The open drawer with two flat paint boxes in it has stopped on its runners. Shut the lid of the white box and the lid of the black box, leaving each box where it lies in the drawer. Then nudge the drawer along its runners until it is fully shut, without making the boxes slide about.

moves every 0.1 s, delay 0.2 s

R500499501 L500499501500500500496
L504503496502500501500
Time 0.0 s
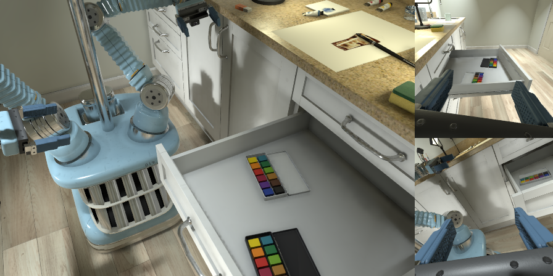C541 R413622406581521555550525417094e340595449 L497602498534515407407518468094e400610543

L511509490504501503494
L520517480507502505500
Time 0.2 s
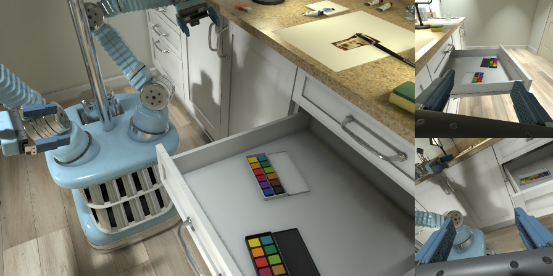C541 R413622406581521555550525417094e340595449 L497602498534515407407518468090e400610543

L526522473509502506494
L529525467509502505500
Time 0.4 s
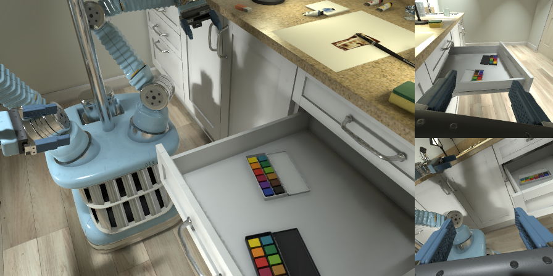C541 R413622406581521555549525417094e340595449 L500605495533519408406517470084e402608543

L531527463508502505493
L531527460506502504500
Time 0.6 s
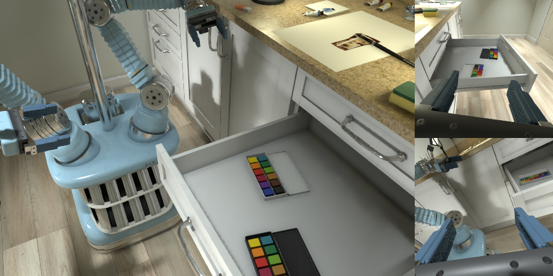C541 R413622406581521555549525417094e340595449 L506610489531527409405515473078e407604541

L529525459505501503494e537481491
L528524458504501502500e538484490
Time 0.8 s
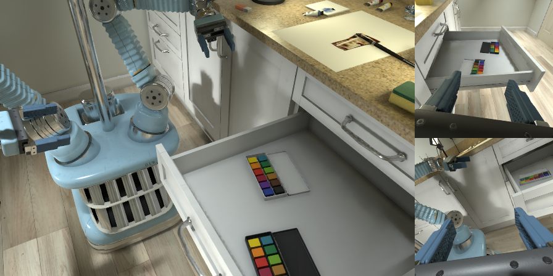C541 R413622406581521555549525417094e340595449 L512616480528533410404513475071e414599540

L529523457503500502494e542485492
L529523457501500502500e545488494
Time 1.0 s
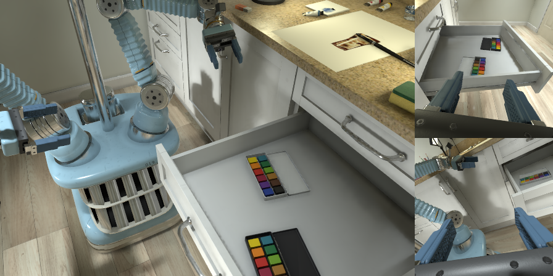C541 R413622406581521555549525417094e340595449 L518621472526537411403512477065e422595539

L527521457500500501493
L527522456500500501500
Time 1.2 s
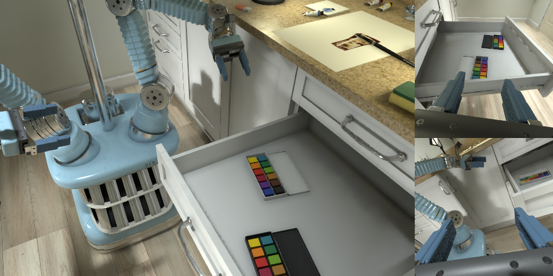C541 R413622406581521555549525417094e340595449 L524626462525539411403511477059e431592537

L527521456500500500494
R500498501 L528522456
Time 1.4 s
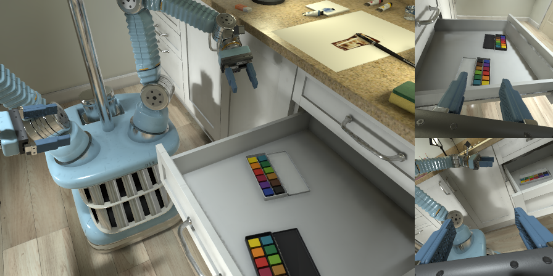C541 R413622406581521555549525417094e340595449 L529631453524540411403510478052e441590535

L528521456500499500492
L528521456
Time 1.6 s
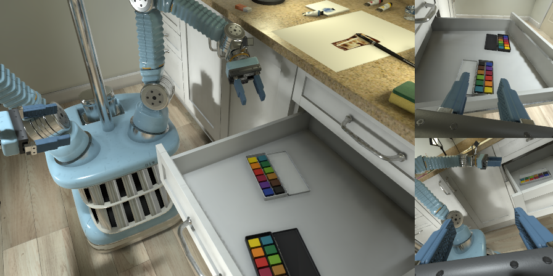C541 R413622406581521555549525417094e340595449 L535636444524540412403509478046e452589534

L528522456500499500494
L529523457500499501500
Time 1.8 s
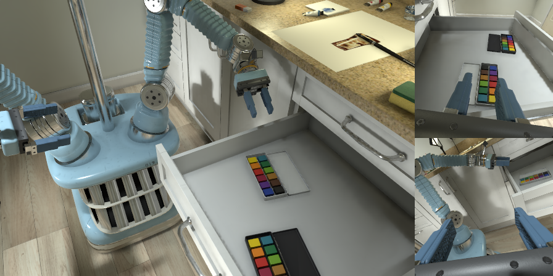C541 R413622406581521555549525417094e340595449 L540641434524541412403509478038e464589532

L529524458501499501500
L531526461503499502500
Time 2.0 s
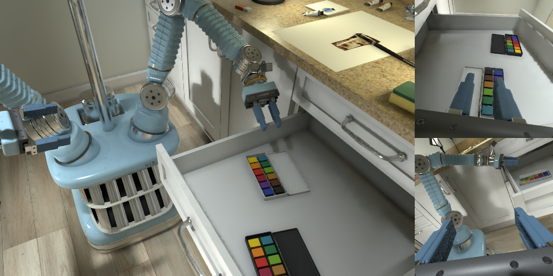C541 R413622406581521555549525417094e340595449 L546646425524541412403509478032e476592530

L533527465505499504500
L532527474507499505500
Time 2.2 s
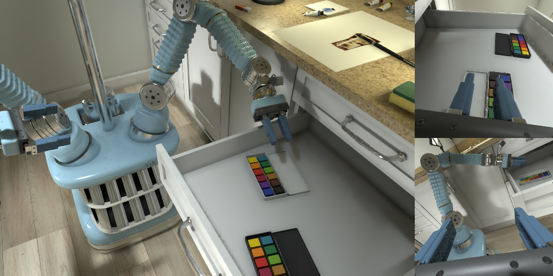C541 R413622406581521555549525417094e340595449 L552651416523543413403508478032e488596526

L528525486510499506500
L521519497511499506500
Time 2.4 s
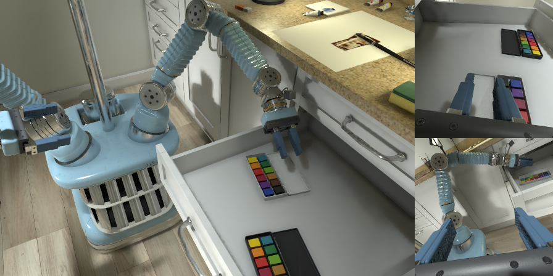C541 R413622406581521555549525417094e340595449 L559658409522547415403505478032e498601521

L513512504509499505500
L507506506506499503500
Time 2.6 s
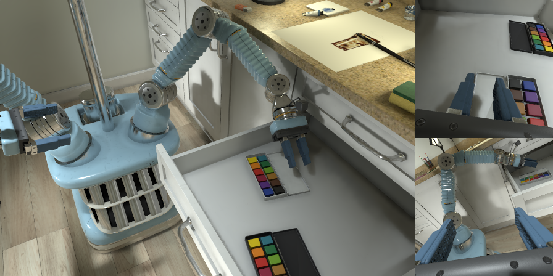C541 R413622406581521555549525417094e340595449 L564663407520555419403502478032e503604515

hold
hold
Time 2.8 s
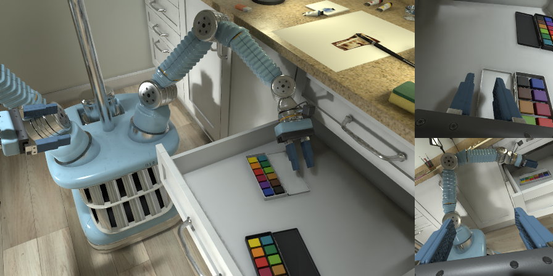C541 R413622406581521555549525417094e340595449 L566666408518560422403500478032e505606511

hold
hold
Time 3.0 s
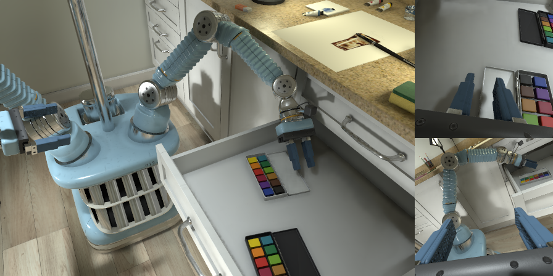C541 R413622406581521555549525417094e340595449 L567666408518561423403500477032e505606510

hold
L499497501
hold
L499497501
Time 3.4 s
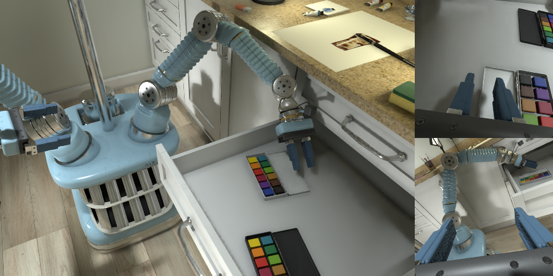C541 R413622406581521555549525417094e340595449 L567666408518561423403500477032e505606510

hold
hold
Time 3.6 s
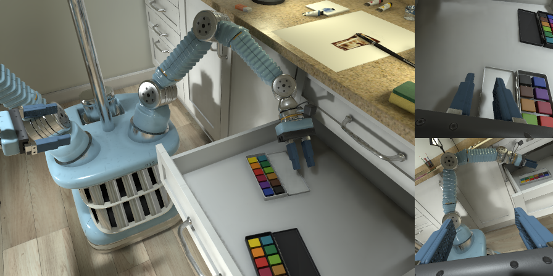C541 R413622406581521555550525417094e340595449 L567665408518561423403500477032e504606510

hold
L500501500
L499503500
L499504500500499500500
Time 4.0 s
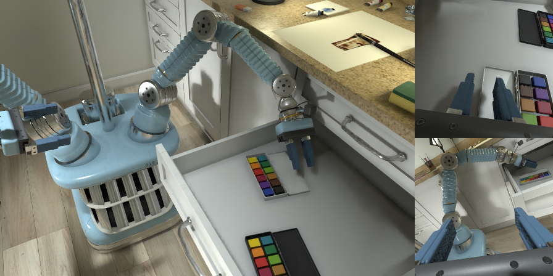C541 R413622406581521555550525417094e340595449 L567665408518561423403500477032e504606510

L499504501
L499505501
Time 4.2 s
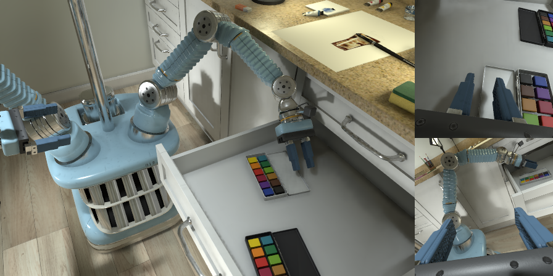C541 R413622406581521555550525417094e340595449 L567667408518561423403500477032e505606510

L499505501
L500504500
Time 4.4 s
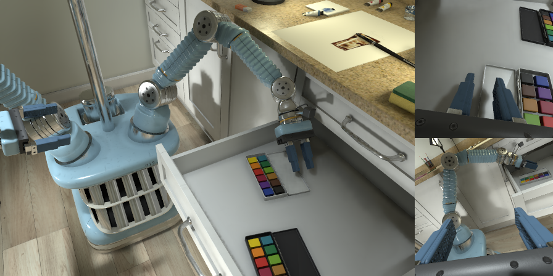C541 R413622406581521555550525417094e340595449 L567668408519561423403500476032e505606510

L500504500
L500504501
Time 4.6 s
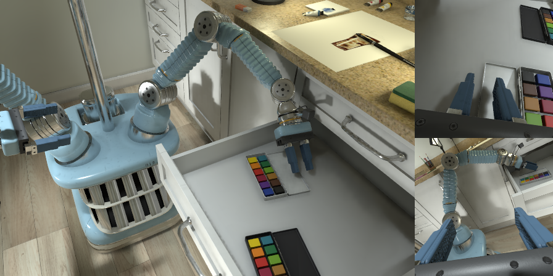C541 R413622406581521555550525417094e340595449 L566669408519561423403500476032e505606510

L499505501
L499505501
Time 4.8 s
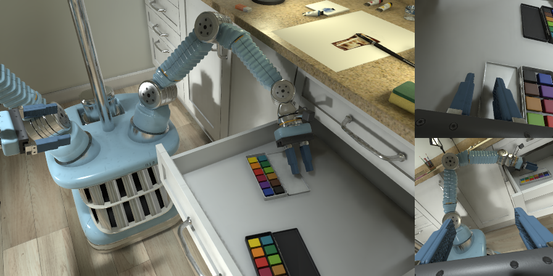C541 R413622406581521555549525417094e340595449 L567670408519561423403500476032e506607510

L499504500
L500498501
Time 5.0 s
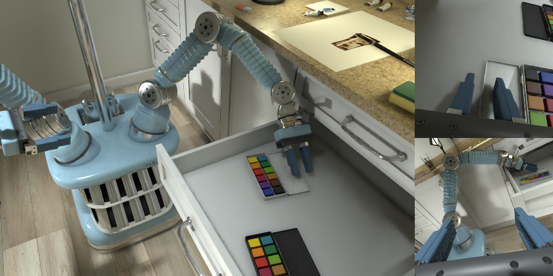C541 R413622406581521555550525417094e340595449 L567672408519561423403500476032e506607510

hold
L500498500
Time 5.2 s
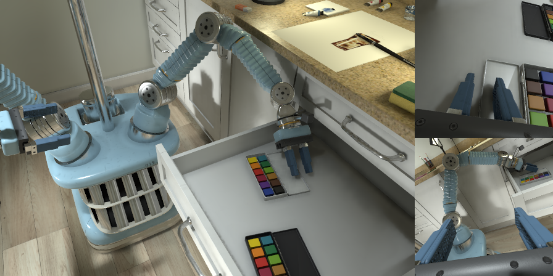C541 R413622406581521555550525417094e340595449 L566672408519561423403500476032e506607510

hold
hold
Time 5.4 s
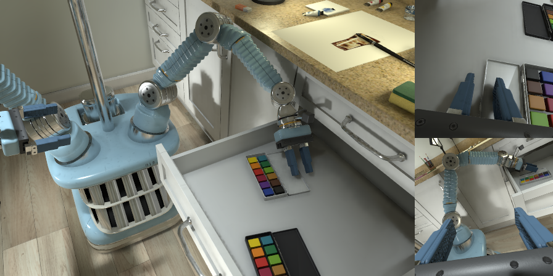C541 R413622406581521555550525417094e340595449 L567672409519561423403500476032e506607510

hold
L499498501500500500468
hold
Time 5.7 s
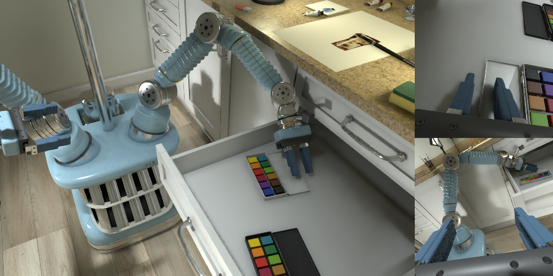C541 R413622406581521555550525417094e340595449 L567672408519561423403500476032e506607510

hold
hold
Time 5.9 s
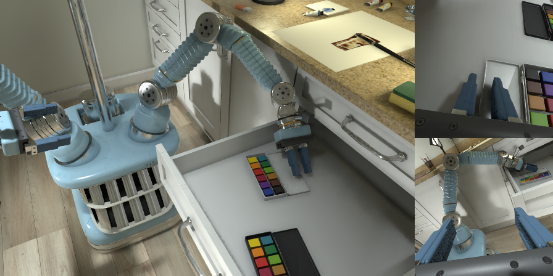C541 R413622406581521555550525417094e340595449 L567672408519561423403500476018e506607510

hold
L499495500501500494500
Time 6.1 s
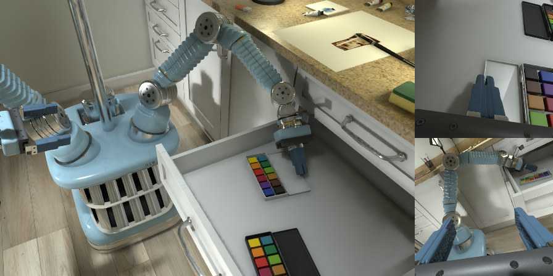C541 R413622406581521555550525417094e340595449 L567672408519561423403500476002e506607510

L498490500504500486500
L497487500505500481500
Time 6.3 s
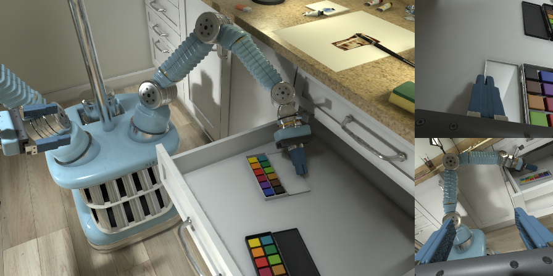C541 R413622406581521555550525417094e340595449 L567672408519561423403501476002e506607510

L497487500505500481500
L497488500505500481500
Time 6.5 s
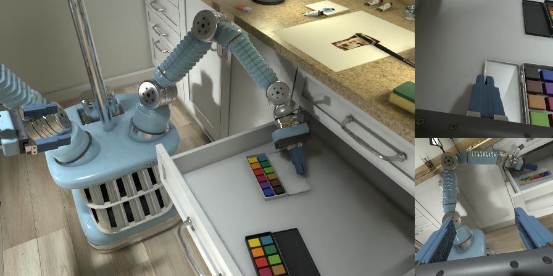C541 R413622406581521555550525417094e340595449 L566670408526561425404513477002e504605510

L496488499505500480500
L494488499505500480500
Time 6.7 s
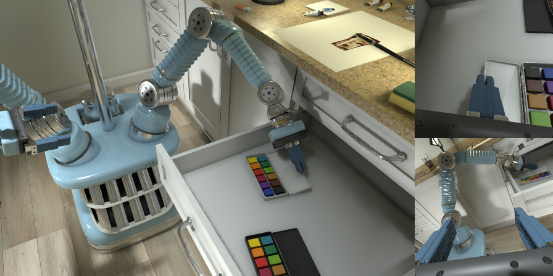C541 R413622406581521555550525417094e340595449 L566668408535559427406527477002e501603510

L494489499505500481500
L493489499505500481500
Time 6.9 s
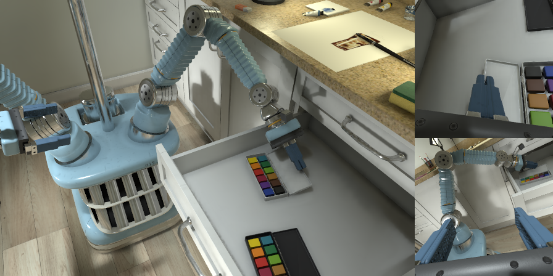C541 R413622406581521555550525417094e340595449 L565665408543556429411541479002e497601509

L493490499505499481500
L492490498505499480500
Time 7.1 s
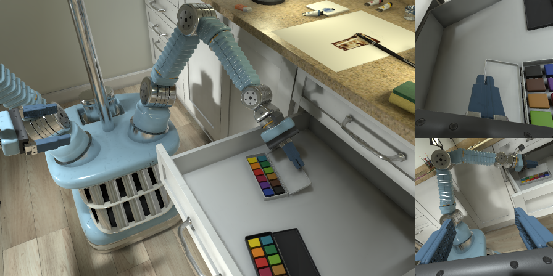C541 R413622406581521555550525417094e340595449 L564663408550551430418553480002e492598507

L492490498505499481500
L495493500504500487500
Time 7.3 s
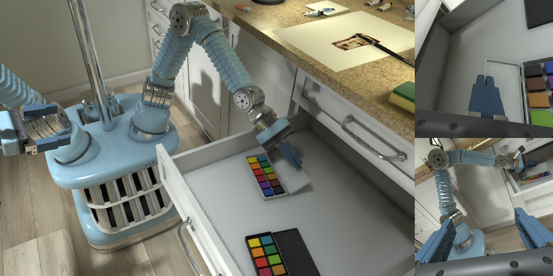C541 R413622406581521555550525417094e340595449 L562662407557546432426565482002e487596504

L498496500502500494500
L500499501
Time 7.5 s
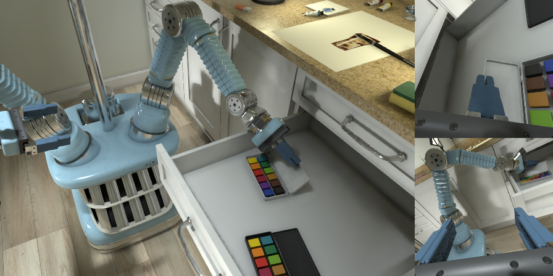C541 R413622406581521555550525417094e340595449 L560660407563540434435574484002e481595500

hold
hold
